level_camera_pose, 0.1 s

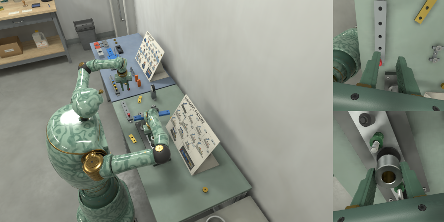R -99 1154 889, 1 100 0, 98 -1 22, 39. L -310 1040 1253, 0 100 -1, 98 0 22, 27. Base. Camera 1252, -1 71 70, 100 2 0
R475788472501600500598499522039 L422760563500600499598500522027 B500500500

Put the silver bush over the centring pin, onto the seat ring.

R475790472501600500598499522029
